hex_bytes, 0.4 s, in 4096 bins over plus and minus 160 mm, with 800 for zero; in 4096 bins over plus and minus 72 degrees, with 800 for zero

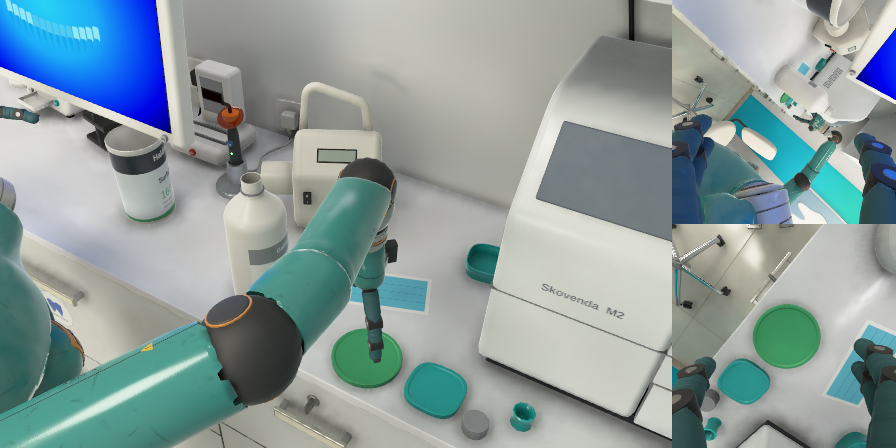R 37 685 624, 0 100 1, -24 -1 97, 126, tips 0 -73 146, 12 72 147, -12 72 147. L -540 563 864, 86 44 -25, 50 -76 41, 126, tips 0 75 145, 12 -74 147, -12 -74 147. Camera 801, 0 63 77, 100 0 0

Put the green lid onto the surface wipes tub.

7658129D1800800800000800800800800800800800800800A8D7648E96F47F4561000800800800800800800800800800
